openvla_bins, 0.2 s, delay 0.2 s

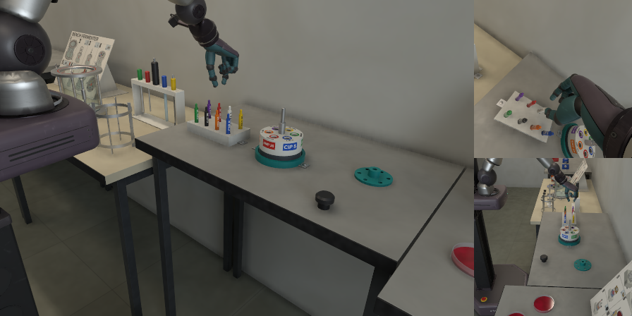R -51 -227 1061, -1 89 45, 66 -34 67, 10, tips 15 29 124, 15 64 125, 6 44 75, -10 40 66, -21 39 60. Base. Camera 422, 2 -90 -43

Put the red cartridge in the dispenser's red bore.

127 138 133 128 128 128 28 128 128 128 128 128 128 128 128 128 128 128 128 128 128 128 128 128 128
